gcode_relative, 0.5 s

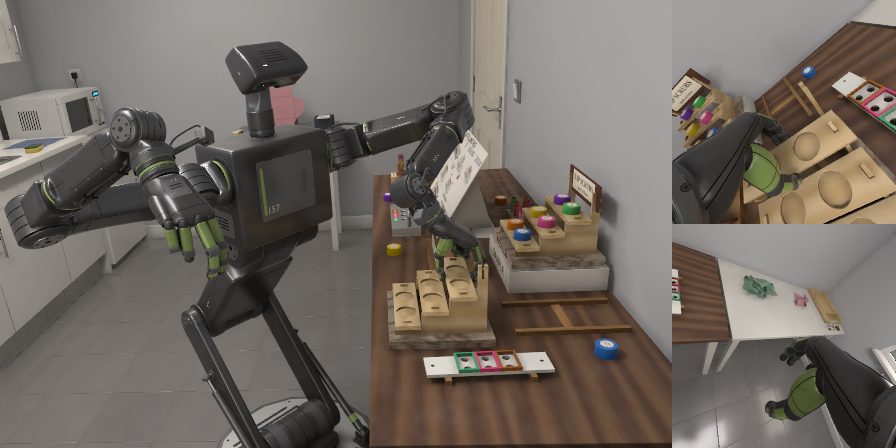R 402 -399 334, 0 0 -100, 100 0 0, 67, tips 15 6 124, 24 88 126, 6 88 126, -10 40 66, -21 39 59. L 472 167 116, 1 -1 -100, -74 -67 0, 50, tips 16 -11 124, 24 -76 125, 6 -76 126, -10 -43 56, -22 -42 51. Base. Camera 1131 -757 671, -71 62 -35, 68 73 -7

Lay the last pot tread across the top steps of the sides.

T1 G91 G1 X0.0 Y0.0 Z0.0 A0.0 B0.0 C0.0 S66.4
T2 G91 G1 X0.0 Y0.0 Z0.0 A0.0 B0.0 C0.0 S69.5
T2 M100 (thumb) -0.1 13.5 0.1
T2 M100 (index) -0.1 -15.8 0.2
T2 M100 (middle) 0.2 -15.3 -0.8
T2 M100 (ring) 0.1 2.3 6.2
T2 M100 (little) 0.4 1.2 4.2
